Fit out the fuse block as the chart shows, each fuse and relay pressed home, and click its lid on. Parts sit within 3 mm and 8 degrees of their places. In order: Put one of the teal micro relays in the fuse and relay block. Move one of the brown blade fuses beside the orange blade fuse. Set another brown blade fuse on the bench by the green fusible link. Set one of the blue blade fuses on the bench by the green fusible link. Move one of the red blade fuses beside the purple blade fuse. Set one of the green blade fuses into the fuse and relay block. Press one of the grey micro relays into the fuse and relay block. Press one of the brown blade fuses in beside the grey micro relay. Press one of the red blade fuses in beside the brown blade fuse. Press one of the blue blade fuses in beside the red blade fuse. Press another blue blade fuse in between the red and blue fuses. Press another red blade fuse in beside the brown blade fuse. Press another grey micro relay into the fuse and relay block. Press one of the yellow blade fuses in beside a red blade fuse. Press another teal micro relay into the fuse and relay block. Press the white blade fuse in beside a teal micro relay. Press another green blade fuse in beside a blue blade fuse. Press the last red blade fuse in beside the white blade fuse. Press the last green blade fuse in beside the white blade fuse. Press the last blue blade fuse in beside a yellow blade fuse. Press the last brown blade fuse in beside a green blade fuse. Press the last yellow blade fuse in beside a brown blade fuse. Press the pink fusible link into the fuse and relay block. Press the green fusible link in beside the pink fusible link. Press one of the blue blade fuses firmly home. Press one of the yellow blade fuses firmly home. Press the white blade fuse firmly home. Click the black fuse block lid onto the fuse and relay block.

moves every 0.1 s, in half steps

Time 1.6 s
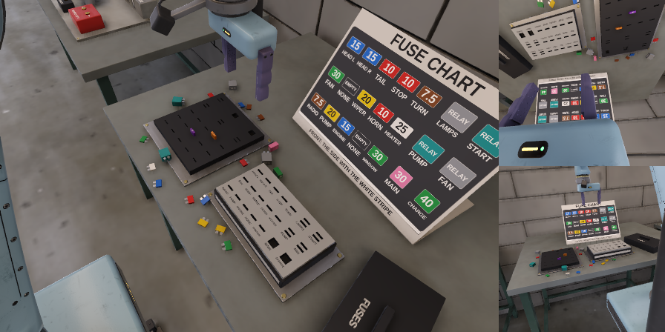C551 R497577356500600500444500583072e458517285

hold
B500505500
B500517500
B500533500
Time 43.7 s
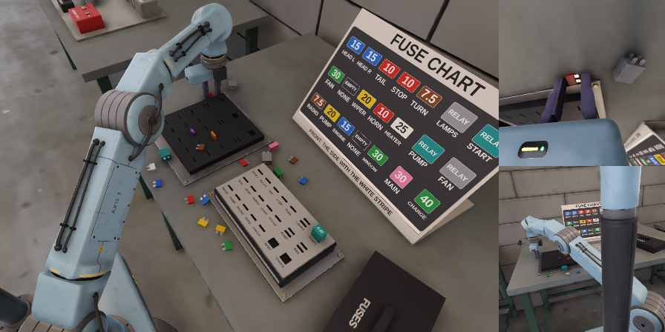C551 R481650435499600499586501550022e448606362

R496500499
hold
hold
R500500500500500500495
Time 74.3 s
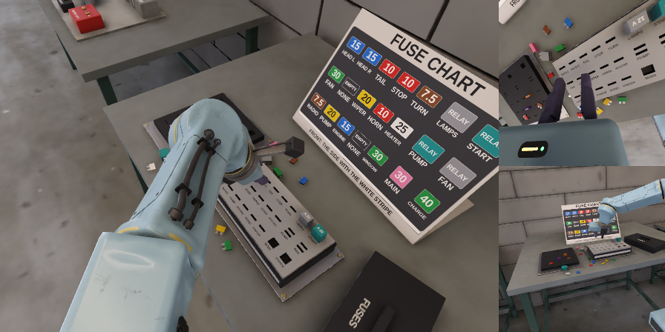C551 R509625341539588526525517405026e479565245

R425506578486524566500
R425510580488524566500
R427512578488524566500
R425516580486524566500
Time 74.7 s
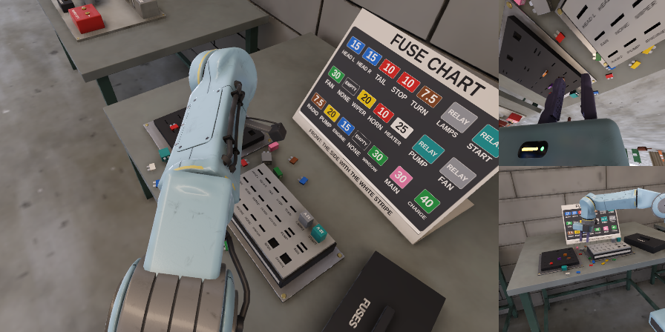C551 R492626359494599514499514401026e486579267

R427522582486524564500
R433530575487524560500
R443542561490520548500
R459546545494514531500
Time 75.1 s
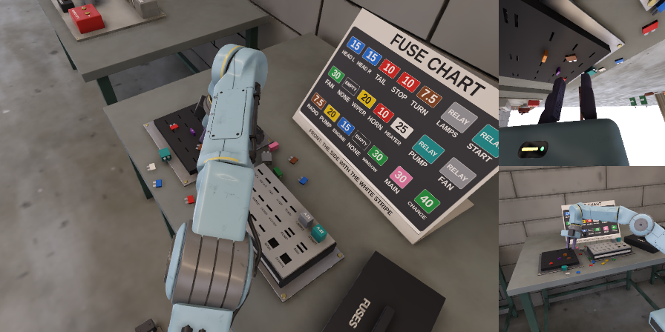C551 R479632372460591509482502402026e490600288

R479536525498506516500
R495524509499502504500
hold
hold
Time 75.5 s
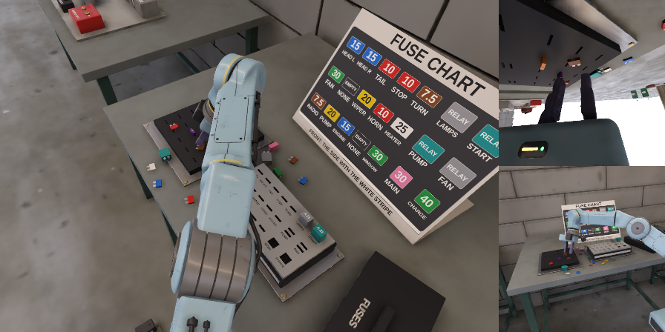C551 R476638376454588509480499402026e491604291

hold
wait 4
R502516498502502500500
R501530494502504500500
R501528496
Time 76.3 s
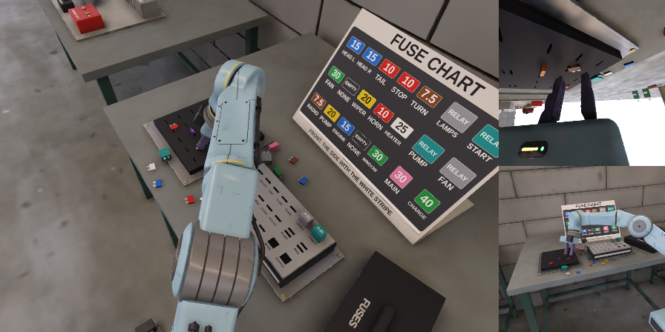C551 R477640375454588510479500402026e492601289

R500520500
R500516500
R500510500500500500492
hold
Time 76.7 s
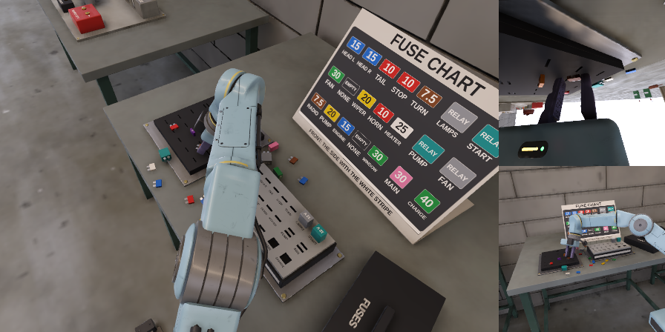C551 R477645375455588511478500403026e493601288

R500502502
R500500502500500500493
hold
hold
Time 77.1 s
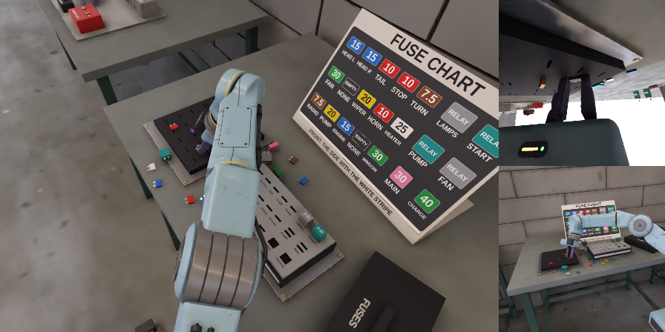C551 R477645375454588511478500403018e493602288

R500500502500500500490
hold
R500500500
hold
hold
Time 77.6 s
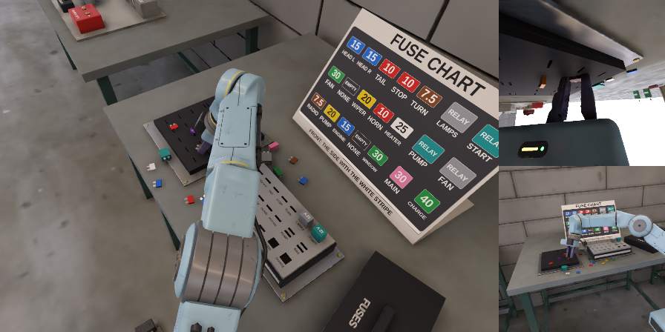C551 R477645375454588511478500403018e493602289

R502478498
R509456491501498494500
R531448470506486467500
R556452447511476440500
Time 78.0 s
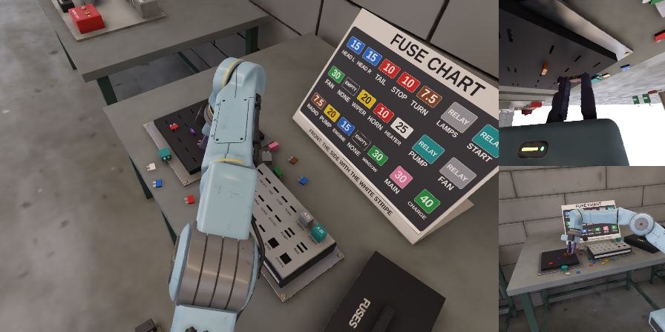C551 R480638373463592511482504402018e491598286

R570460433513472426500
R578474428513470424500
R579484426511470424500
R583488425513472426500e455424401
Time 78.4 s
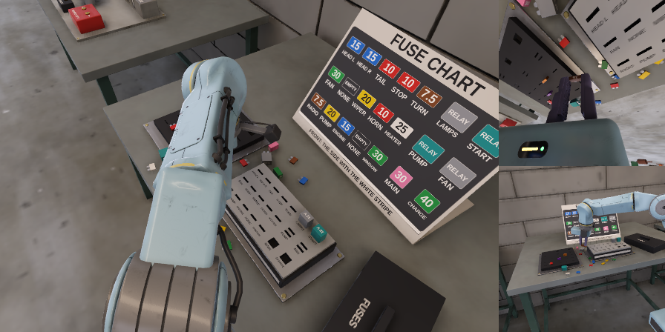C551 R496631357514597518510516402018e484578267

R581492425513472426500e458434402
R578494428511472428500e465448410
R573498435512474434500
R563502442511478442500
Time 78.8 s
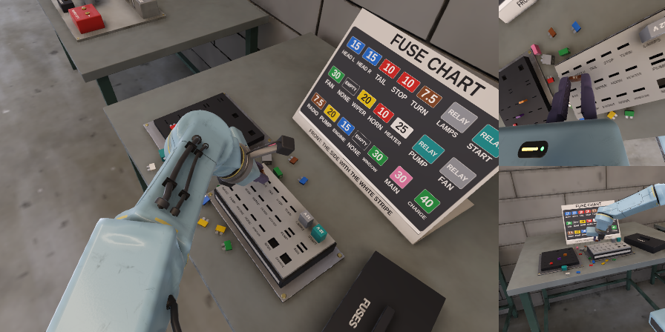C551 R514630342556576533538513408018e476566248

R556504449508480451500
R547506454507482457500
R539510461506486465500
R533514470505490473500
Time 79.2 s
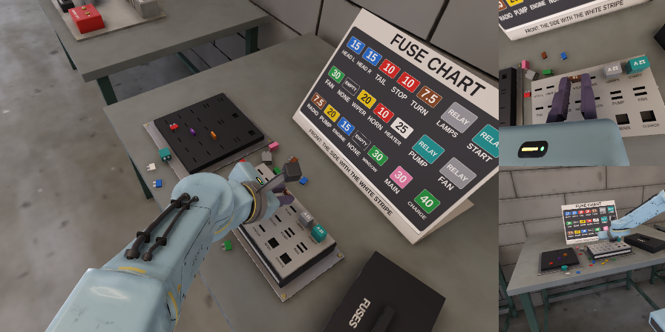C551 R524631332572553545552503415018e474563239

R522516481504494485500
R507518491
R500512498
R500506500
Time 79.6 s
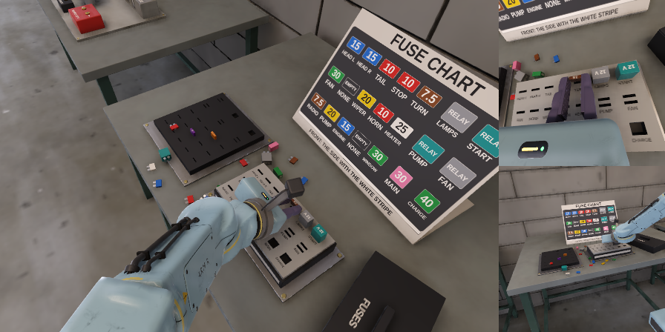C551 R527634329574547548554501416018e474563239

hold
hold
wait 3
R500502500500498498500
R500504500502498498500
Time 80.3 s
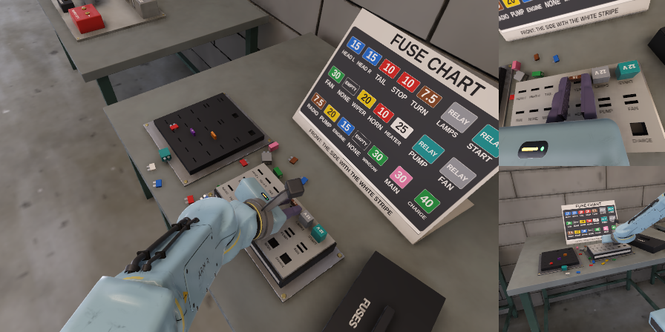C551 R527634329574547549555501416018e474563239

R500508500
R500508502
R500510502
R500514500
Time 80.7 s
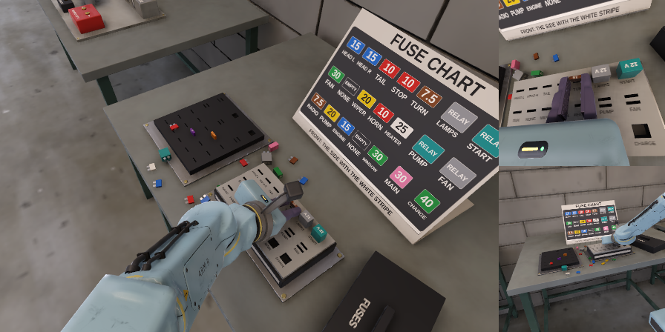C551 R527636329574546549555501416018e474563240

R502516500
R502520500
R502518502
R502516502
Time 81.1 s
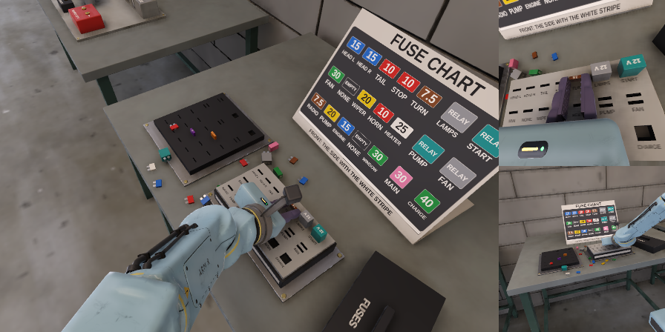C551 R527638329574545550555502417018e474564242

hold
hold
R502506498498500500500
R503502496500500500510
R503500496500502502506
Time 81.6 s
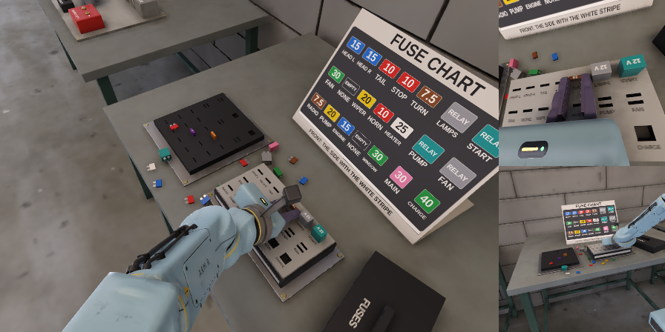C551 R527638329574545550555502417018e474564241

hold
hold
hold
hold
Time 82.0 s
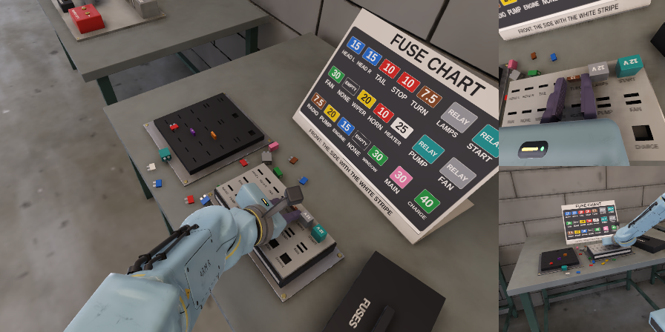C551 R527637329574546549554502416024e474564241

R494494497
R489486491
R487472490
R487464494
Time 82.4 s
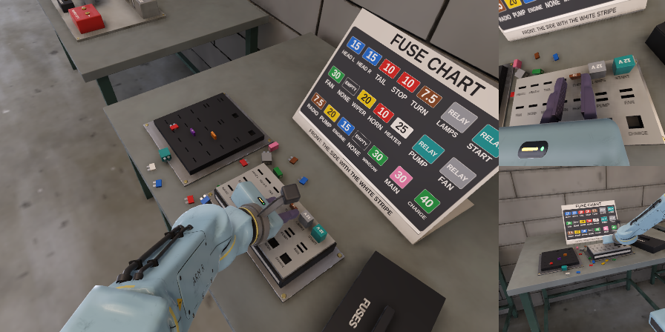C551 R526634327574546549555502416024e473562238

R486470502500502504500
R483482512501508510500
R473488526505518524500
R459492539506526535500
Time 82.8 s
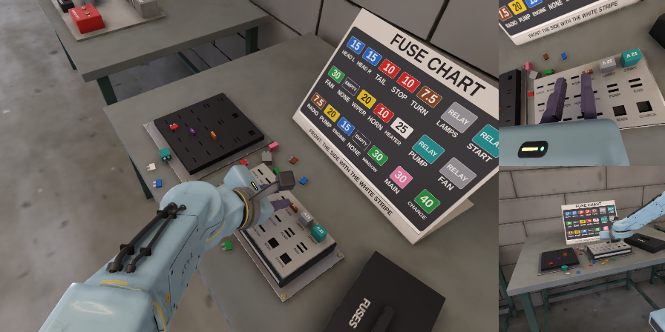C551 R520629331572554544545511412024e472562237

R446496551507530543500
R435498560510534549500
R424498570511540557500
R415500579512542561500e497534577
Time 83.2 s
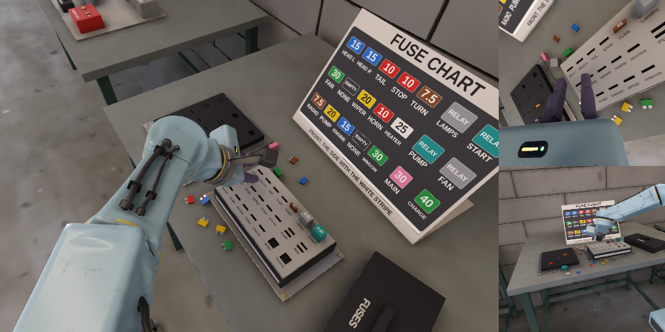C551 R505628345557577531511530405024e472566249

R412504584512542563500e498540583
R410502584514544563500e502548584
R412502584514544563500
R410504586514544563500
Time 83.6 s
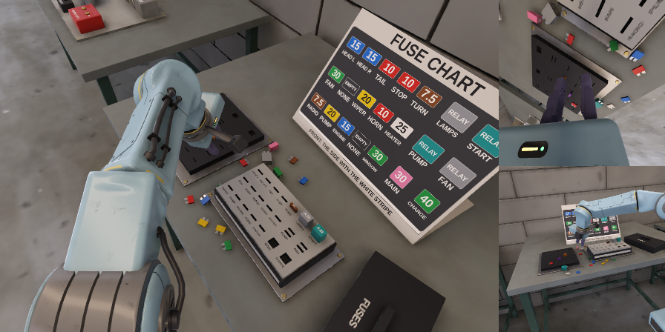C551 R487629361529592525471534411024e472577267

R410506590512544565500
R412510589512544563500
R413514591514546563500
R416518585514544561500
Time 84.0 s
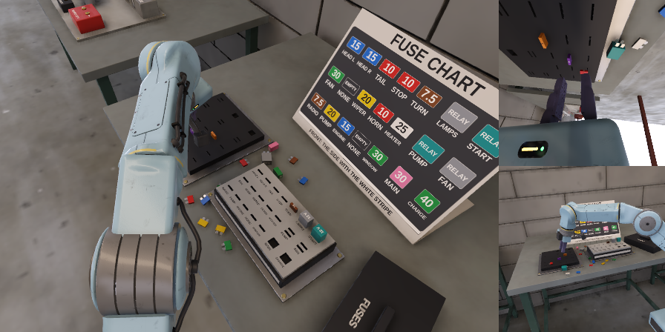C551 R465631383489594532427514433024e473592284

R430524573510534549500
R451530557508524533500
R472528532504514518500
R493520511
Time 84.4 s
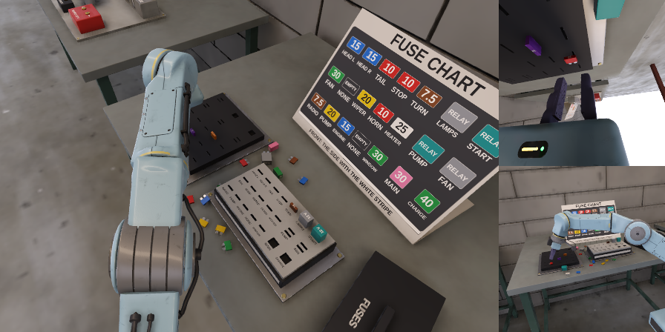C551 R455637393474589539416499445024e472602292

hold
R502504502
hold
hold
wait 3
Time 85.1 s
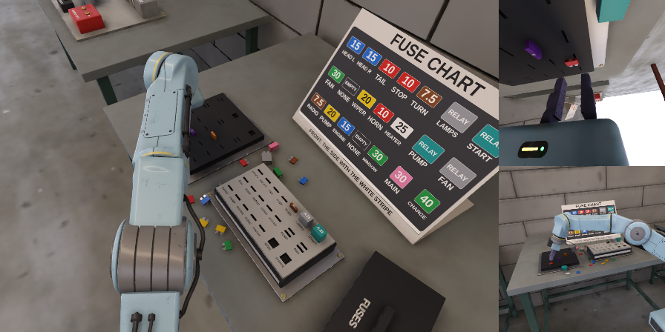C551 R455638393474588539416500445024e473603292

R504516498502504500500
R506530497504506500500
R504528498
R500522500
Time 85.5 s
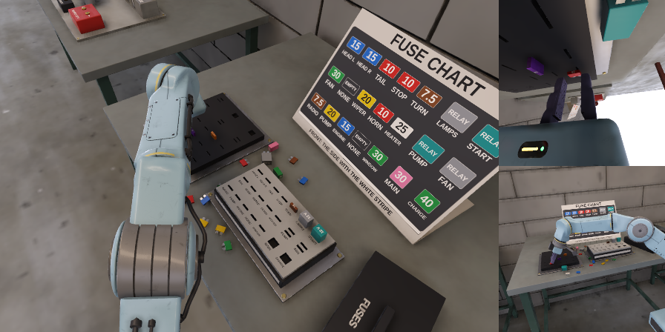C551 R456643393476588541415501448024e474600290

R500514500
R500508500500500500494
R502504502
R502502502
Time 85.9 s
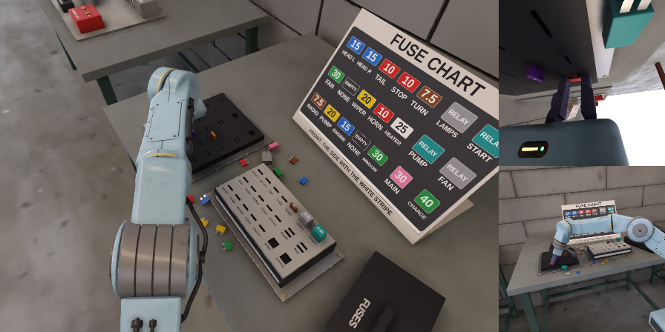C551 R456645393475588541415501448019e474600290

hold
hold
R500502500500500500491
R502502502500500500491
R502502502498500500491
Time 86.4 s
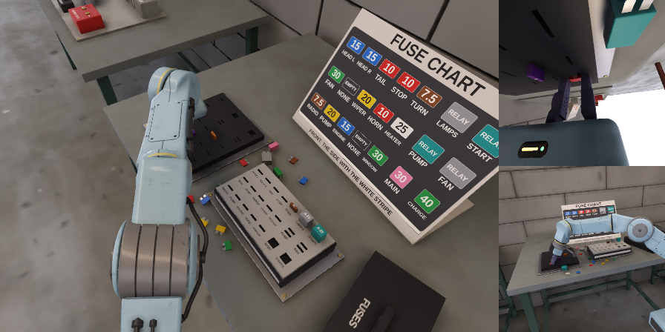C551 R456645393475588541415501448018e474600290

hold
R500502500500500500500
hold
hold
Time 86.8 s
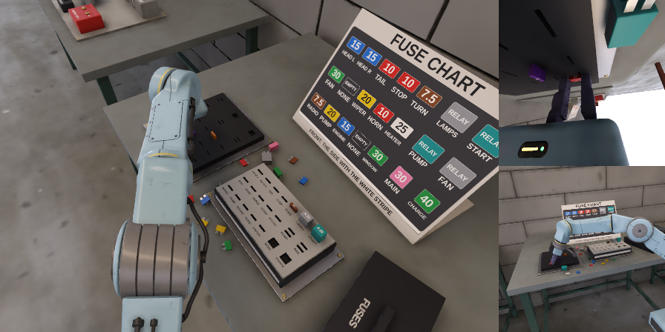C551 R457645393475588541415501448018e474600290

hold
R500482498
R505462493500496496500
R525452477495482476500
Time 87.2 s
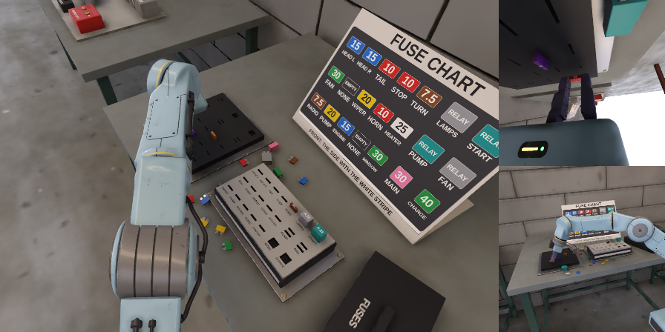C551 R458639392477589540417503445018e474600290

R547456458488468455500
R562466446487460445500
R569476439487458441500
R573484437487458441500
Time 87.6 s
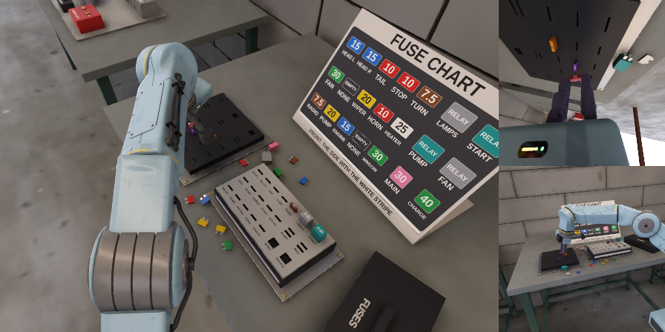C551 R472632380506596529443527422018e472593285

R573488437486458439500
R577490436484458439500
R577492436484456439500
R579494436487456441500
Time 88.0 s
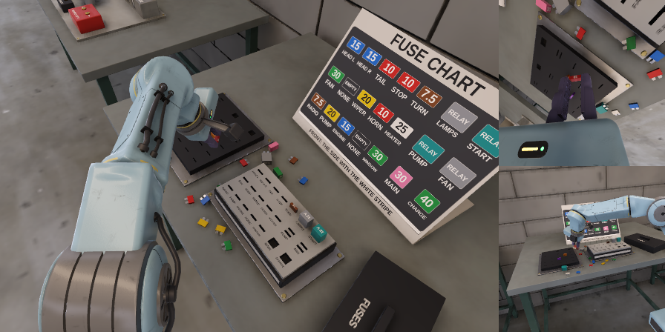C551 R489630366539588526486534407018e470581273

R578494434487456441500
R579496436487458441500
R577498438489460441500
R577500438489458441500
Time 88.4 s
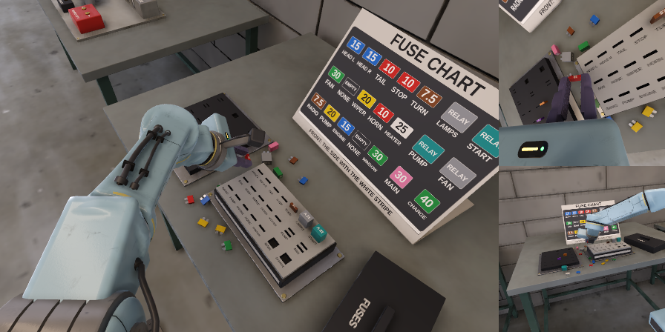C551 R504630354562570534524524406018e469571258

R575502440487460443500
R566510447488466453500
R551516457492474465500
R527518474496486480500
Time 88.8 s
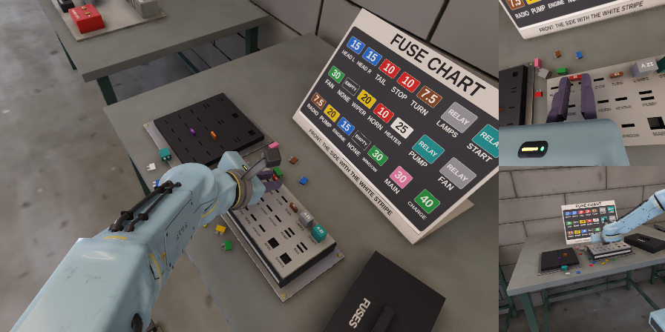C551 R519632341573548548554501416018e469566248

R507516493499496494500
R500510500
R500504500
hold
hold
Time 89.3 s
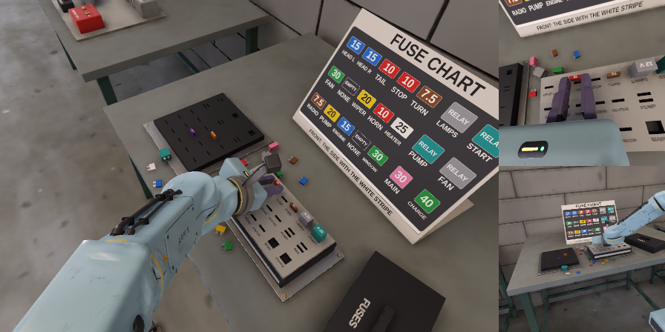C551 R519634341574548548554501416018e469566248

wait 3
R500502500
R498506500498498502500
R498510500
R500508500
